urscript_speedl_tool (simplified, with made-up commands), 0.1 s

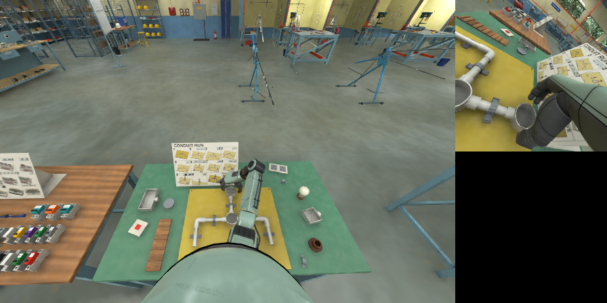R 24 833 502, 0 100 0, -96 0 27, 78, tips 19 7 149, 31 103 150, 8 104 150, -13 50 71. Base. Head 0 45. Camera 891, 0 71 71, 100 0 0

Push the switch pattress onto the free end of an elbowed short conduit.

speedl(in_tool([-0.001, -0.217, -0.038, 0.04, 0.07, 0.50]), a=5)
rq_move(60)
set_thumb([-0.001, 0.018, 0.000])
set_index([0.000, 0.000, 0.000])
set_middle([0.000, 0.000, 0.000])
set_ring([0.000, -0.020, 0.020])
set_base([0.000, 0.000, 0.00])
set_head([0.00, 0.00])
